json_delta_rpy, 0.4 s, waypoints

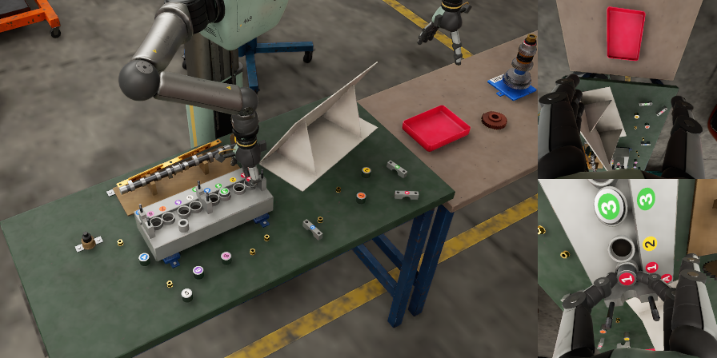R 383 -301 109, 1 3 -100, -92 39 0, 24, tips 0 -23 144, 23 84 143, 0 19 146, -23 84 143. L 564 390 322, 1 0 -100, 97 -24 1, 126, tips 0 76 145, 23 -74 147, 0 -74 147, -23 -74 147. Base. Camera 1329 -1194 1438, -49 50 -72, 72 70 0

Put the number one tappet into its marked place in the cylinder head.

{"right": {"position": {"x": 0.2, "y": 0.5, "z": -2.2}, "grip": 0.07, "thumb": {"thumb_x": 0.0, "thumb_y": 11.7, "thumb_z": -4.2}, "index": {"index_x": 0.0, "index_y": 4.7, "index_z": -3.3}, "middle": {"middle_x": 0.0, "middle_y": -19.0, "middle_z": -7.3}, "ring": {"ring_x": 0.0, "ring_y": 4.7, "ring_z": -3.3}}, "left": {"position": {"x": -0.3, "y": 0.3, "z": -0.6}, "rotation": {"roll": 0.0, "pitch": 0.1, "yaw": 0.0}}, "base": {"forward": -0.1, "left": 0.1, "turn_left": 0.0}}
